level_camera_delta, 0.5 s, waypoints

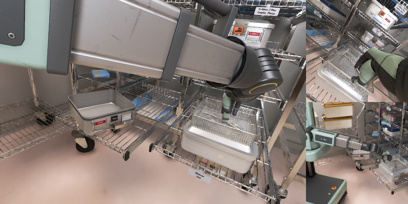R 258 227 466, 9 97 22, 39 -24 89, 30, tips 15 25 124, 21 69 126, 4 69 125, -13 70 122. Camera 414, 4 41 91, 99 -10 0

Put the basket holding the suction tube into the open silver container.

R498556494500498500500t500500500i500500500m500500500r500500500
